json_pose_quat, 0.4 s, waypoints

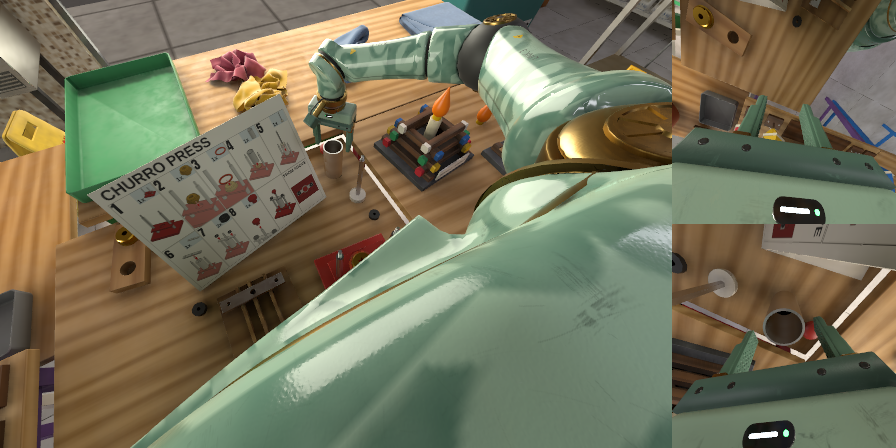R 516 -365 110, 0 -1 -100, 86 52 -1, 79. L 399 290 354, -1 0 -100, -100 -1 1, 47. Base. Head -39 62. Camera 105 -41 613, 36 -29 -88, -63 -78 0
{"right": {"position": [0.516, -0.365, 0.110], "rotation": [0.001, 0.492, 0.871, -0.005], "gripper": 0.079}, "left": {"position": [0.399, 0.290, 0.354], "rotation": [0.003, 0.710, -0.704, -0.004], "gripper": 0.047}, "base": [0.000, 0.000, 0.000], "head": [-0.683, 1.084]}

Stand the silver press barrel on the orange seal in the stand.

{"right": {"position": [0.516, -0.362, 0.071]}, "base": [0.000, 0.000, 0.001]}
